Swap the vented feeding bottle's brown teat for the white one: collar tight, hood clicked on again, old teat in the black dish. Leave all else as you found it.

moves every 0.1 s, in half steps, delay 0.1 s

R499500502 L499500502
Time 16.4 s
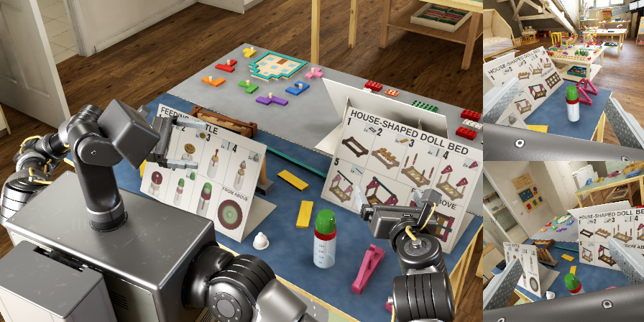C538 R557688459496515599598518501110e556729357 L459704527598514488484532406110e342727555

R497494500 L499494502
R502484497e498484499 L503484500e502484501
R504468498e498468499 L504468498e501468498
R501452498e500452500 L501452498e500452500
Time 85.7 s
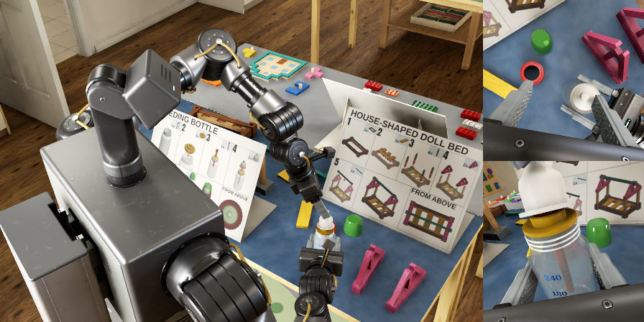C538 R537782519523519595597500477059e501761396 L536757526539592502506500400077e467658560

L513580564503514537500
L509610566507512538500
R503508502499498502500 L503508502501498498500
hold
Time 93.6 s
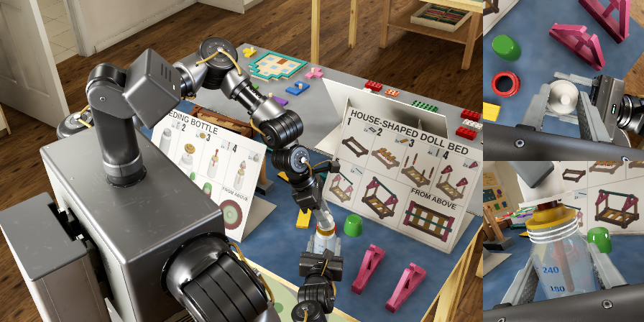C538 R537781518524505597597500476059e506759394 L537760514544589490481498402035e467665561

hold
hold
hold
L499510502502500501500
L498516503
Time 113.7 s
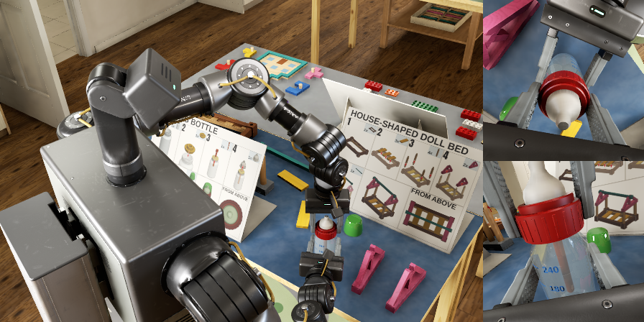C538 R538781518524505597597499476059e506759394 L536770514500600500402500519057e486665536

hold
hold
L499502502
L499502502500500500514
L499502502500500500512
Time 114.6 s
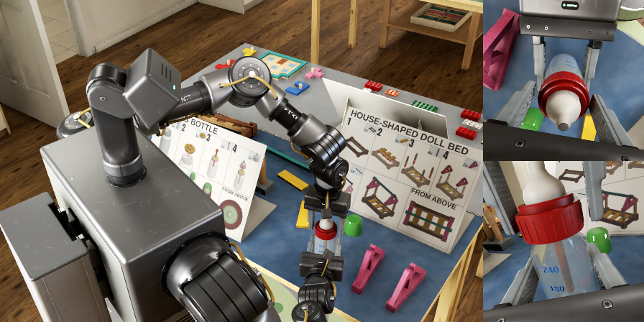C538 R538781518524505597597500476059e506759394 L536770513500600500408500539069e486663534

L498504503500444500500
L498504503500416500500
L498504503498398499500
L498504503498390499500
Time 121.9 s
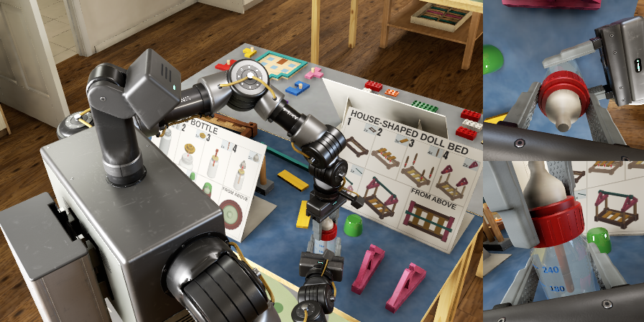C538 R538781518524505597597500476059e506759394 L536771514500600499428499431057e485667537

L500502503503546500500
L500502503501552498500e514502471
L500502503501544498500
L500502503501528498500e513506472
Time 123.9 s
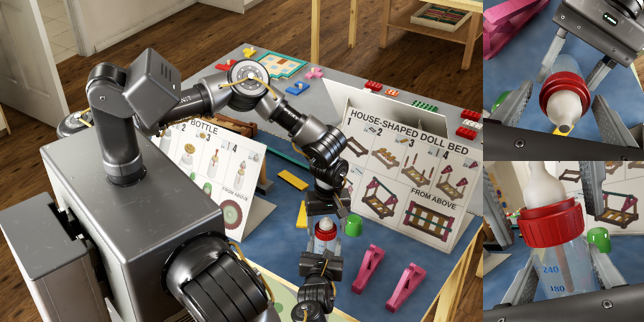C538 R538781518524505597597500476059e506759394 L536771513500600500400500495077e485667536

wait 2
L498500503
L498484503500492500500
L499464504500484500500
L499438504500474500500
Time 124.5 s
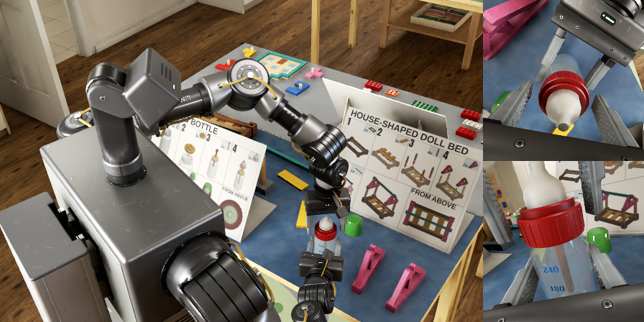C538 R538781518524505597597500476059e506759394 L536769513500600500400500494077e485666537

L500424507500466500500
L507434518496462499500
L513460529493462500500
L520484537490462497500
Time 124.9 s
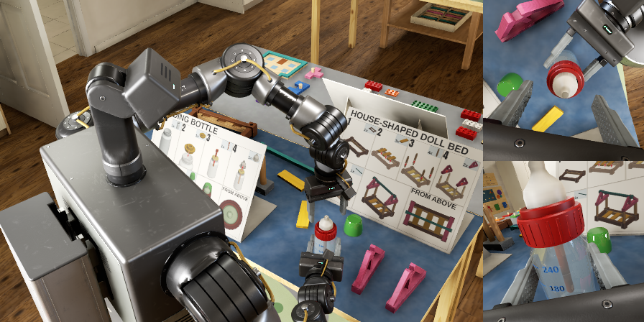C538 R537781518524505597597500476059e506759394 L537755514501600499404501473077e483657540

L522496538489462495500
L522502538489462495500
L523502539489464495500
L523502539490464493500
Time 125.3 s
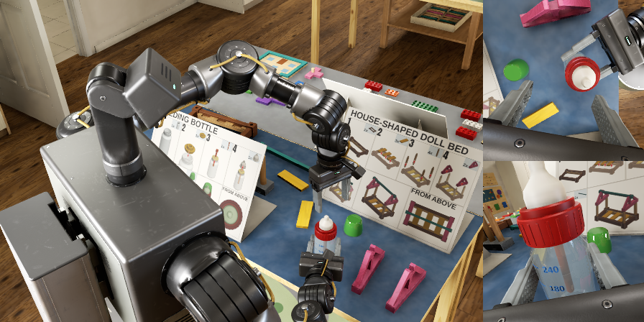C538 R537781518524505597597500476059e506759394 L541753521504600493414500448077e480659545

L523504539491464491500
L523508539491462491500
L525510538491462491500
L523516536493462490500
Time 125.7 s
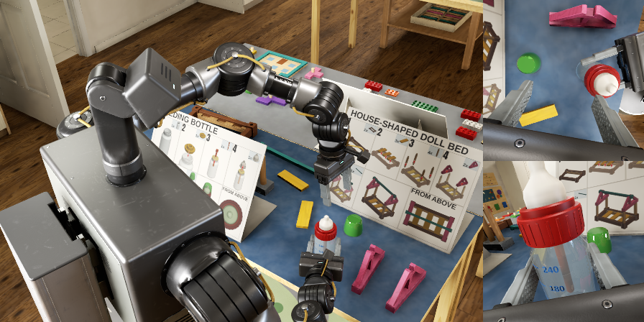C538 R537781518524505597597500476059e506759394 L546753529512599488430500428077e477663549

L521522535493464490500
L519530531493464490500
L517534527494464488500
L515538523495462489500
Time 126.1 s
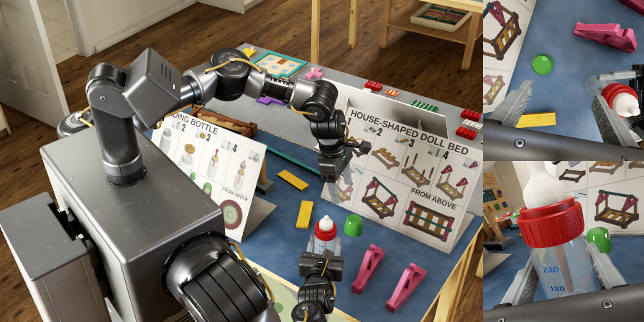C538 R537781518524505597597500476059e506759394 L551756536521597488451500413077e475669553

L512540521497462488500
L511544518497462488500
L508544516497464488500
L511542515497464488500
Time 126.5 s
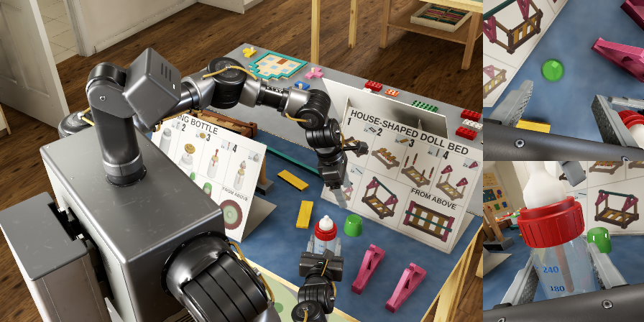C538 R537781518524505597597500476059e506759394 L553764539532595492476500403077e472677556

L509540514499466487500
L507534515500472490500
L505524511500480493500
L501514508
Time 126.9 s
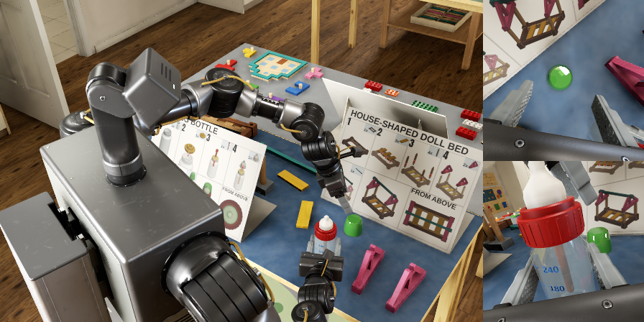C538 R537781518524505597597500476059e506759394 L555771542540592500499500400077e469684557

L500508503
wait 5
L500504503
hold
hold
hold
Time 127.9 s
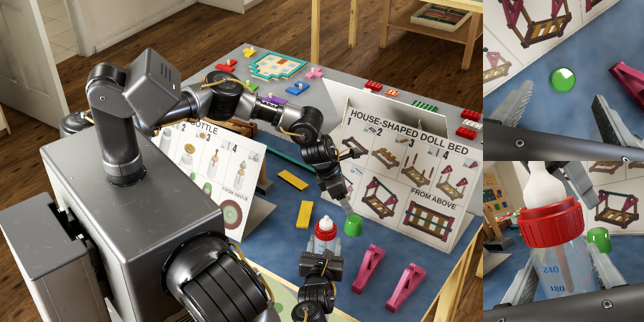C538 R537781518524505597597500476059e506759394 L556773543541591502504500400077e469686557

L503522502500500500504
L510542503
L516566502
L522578501
L522584501
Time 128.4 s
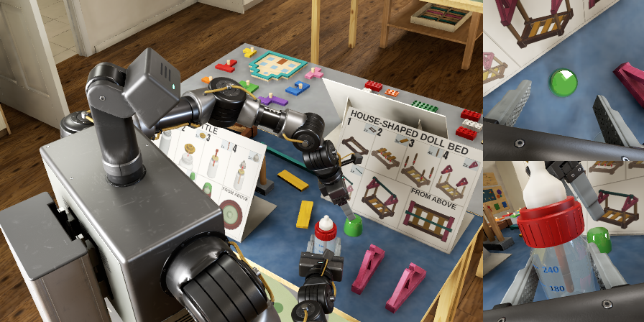C538 R537781518524505597597500476059e506759394 L558779543541591502503500400081e471690553

L522578501
L517560500
L512542501500498500500
L506524502
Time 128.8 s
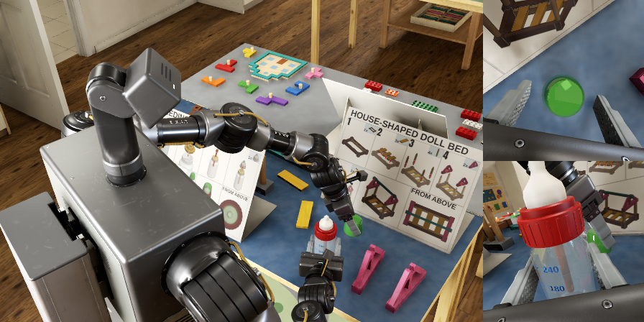C538 R537781518524505597597500476059e506759394 L562794543541591501503500400081e477701540

hold
hold
hold
hold
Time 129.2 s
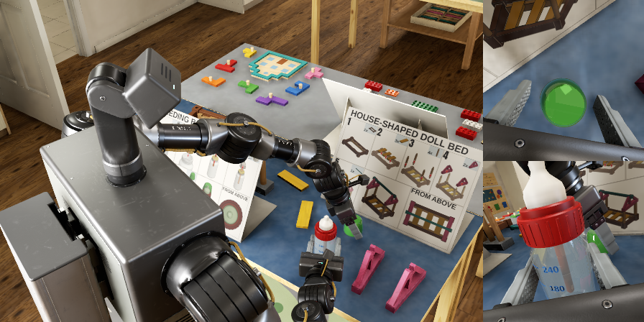C538 R537781518524505597597500476059e506759394 L563797543541591502504500400081e478704536

hold
hold
L497502500
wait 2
L496502502
hold
L498502503498500499464
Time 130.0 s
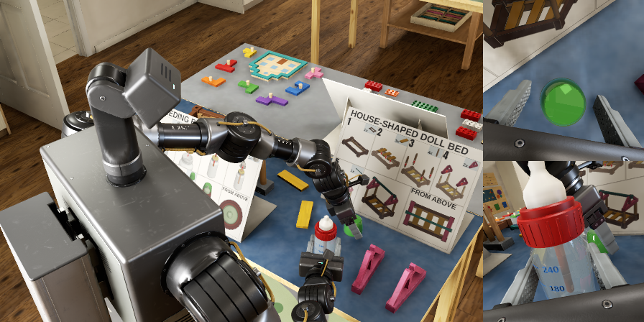C538 R537781518524505597597500476059e506759394 L563796543541591502504500400081e478703536

hold
L497504500
hold
hold
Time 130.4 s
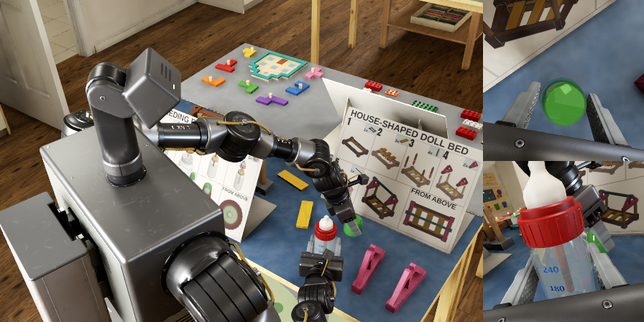C538 R537781518524505597597500476059e506759394 L563796543542591501504500400055e478703537

hold
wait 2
L498478503
L497450500
L496416499
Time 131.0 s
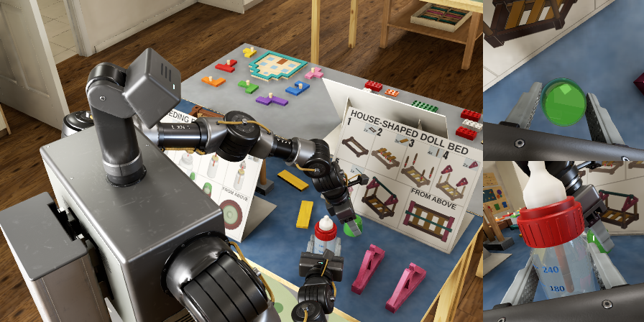C538 R538781518524505597597500476059e506759394 L563795542541591501504500400055e477702538

L487400491
L480390483499498502500
L472392474499496502500
L466396465499494502500
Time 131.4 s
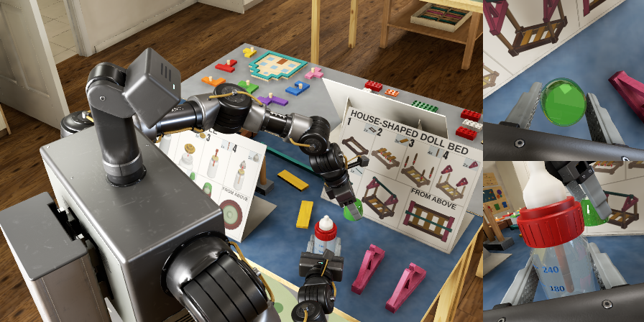C538 R537781518524505597597500476059e506759394 L561776540542591502505500400055e473689551

L459402458499494502500
L450414446500494500500
L442430438500494500500
L433452426499492502500e520460483
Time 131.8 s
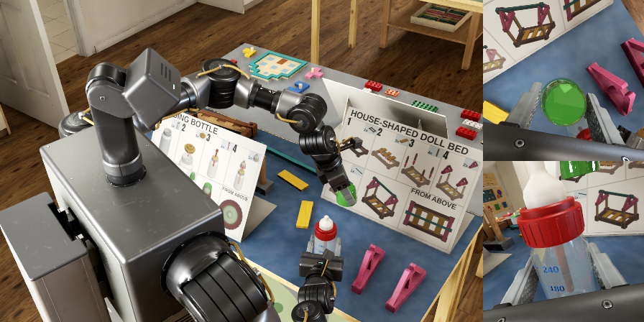C538 R537781518524505597597500476059e506759394 L553755531542591504509500400055e469677559

L431476422499492502500e531470468
L443514436e534498460
L460544456500498503500
L481558481499498502500
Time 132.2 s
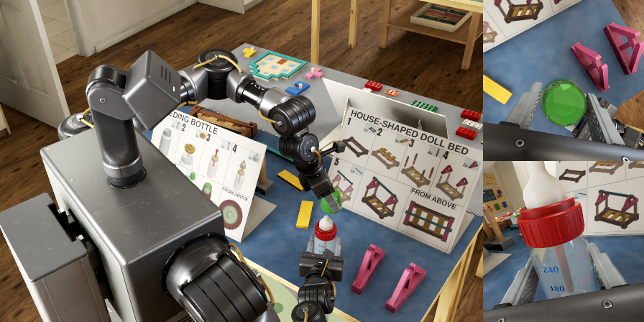C538 R537781518524505597597500476059e506759394 L540749516542591506514500401055e468672560

L494556495
L499536502
hold
hold
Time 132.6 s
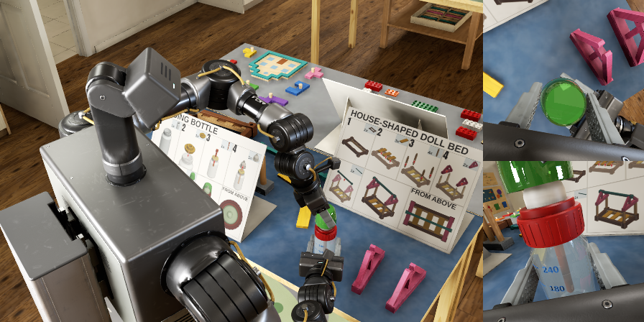C538 R537781518524505597597500476059e506758394 L537758514541591506515500401055e469679559

hold
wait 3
L502504504
hold
hold
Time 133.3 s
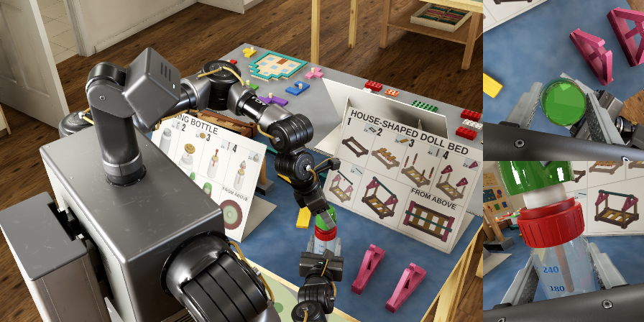C538 R537781518524505597597500476059e506758394 L538758514541591506515500401055e469679559

hold
L500512503
L500520503
L500524503
L499520504
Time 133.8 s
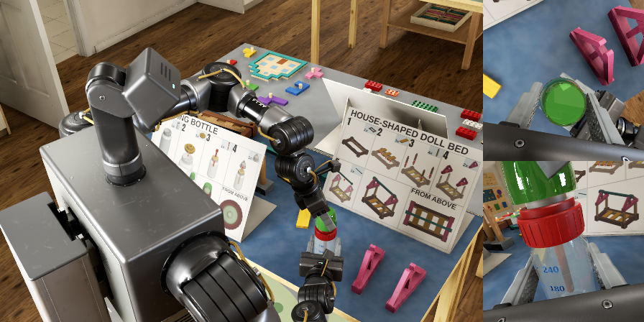C538 R537781518524505597597500476059e506758394 L538760513541591506515500401055e469680558

L499518504
L499518504
L500516503
L500518503
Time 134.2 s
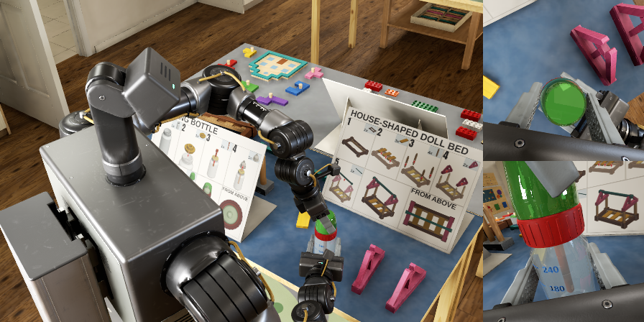C538 R538781518524505597597500476059e506758394 L538763513541591506515499401055e469682558

L501518506500500503500
L501516506
L501512506
L499506504
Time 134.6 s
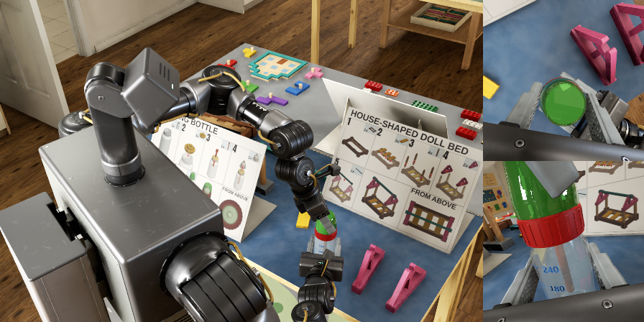C538 R538781518524505597597500476059e506758394 L538763513541591506515500401055e469682558

L501502506
L502498504
hold
L500498503
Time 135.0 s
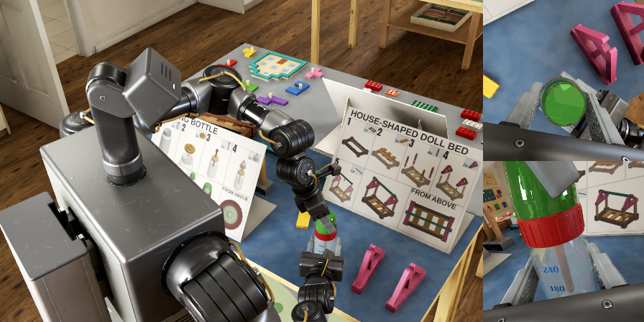C538 R538781518524505597597500476059e506759394 L538763514540591506515499401055e469682558

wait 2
R497512500497500500531 L500502503501500498527
L500504503
R497510500
R498502499 L496504502
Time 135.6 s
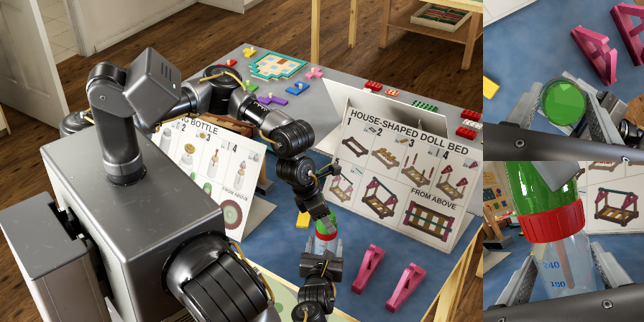C538 R537782518524506597597500476075e506759394 L538763514541591506515500401060e469682558

R493500480 L489490502
R487498453 L482470501
R481490421 L476444500
R475478402 L471426496e521436485
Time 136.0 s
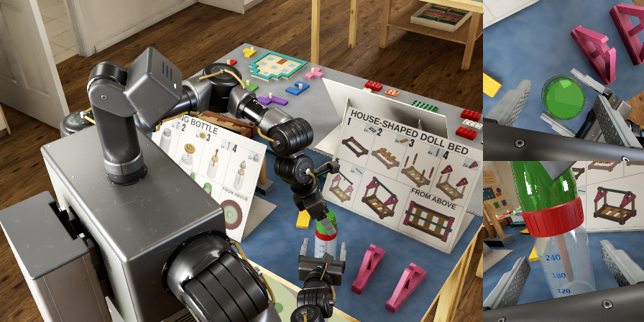C538 R536782513524506597597500476090e506759389 L536760514541591506515500401082e469680559

R472468393 L470412498e521406481
R471462400 L471410499e520386475
R478466422 L472410502e516382472
R484478447 L474418501e511404471
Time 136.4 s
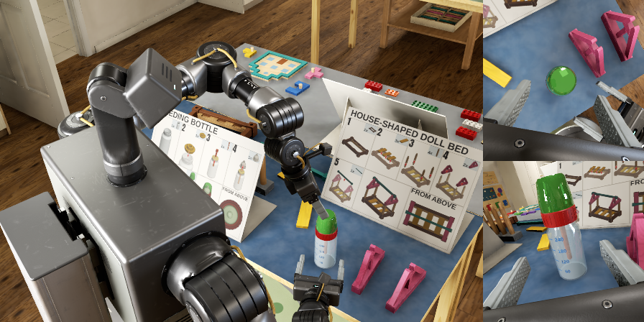C538 R531776493524507597597500476090e504757367 L531743512541591506515500401082e468664561

R493490472 L480436503e512428469
L488458503e515444469
L495480504e521462468
hold
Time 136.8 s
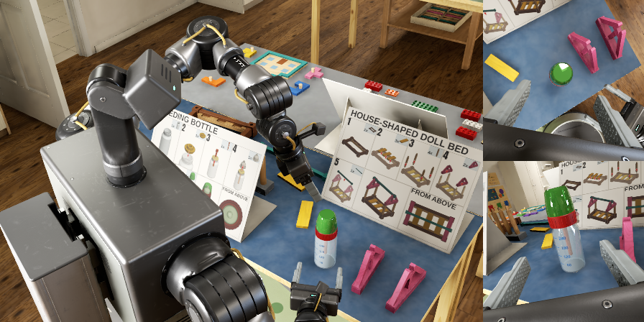C538 R529773485524506597597500476090e503756359 L527729512541591506515500401082e465649561

hold
hold
L498502503
hold
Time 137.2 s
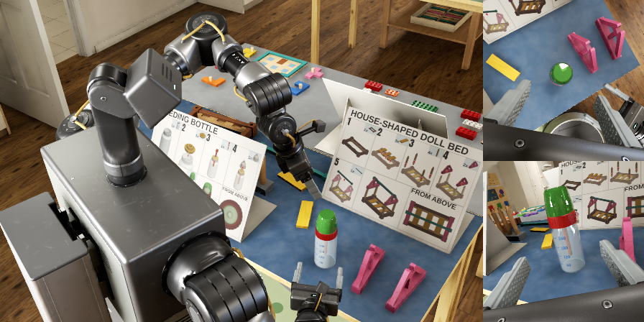C538 R529773485524506597597500476090e503756359 L527728512541591506515500401082e465648560

hold
hold
hold
hold
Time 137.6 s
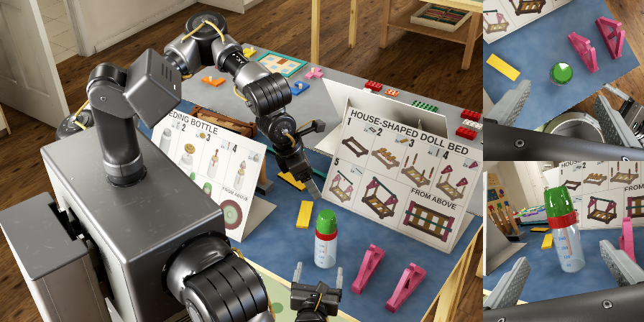C538 R529773485524506597597500476090e503756359 L527728512541591506515500401082e464647560

done
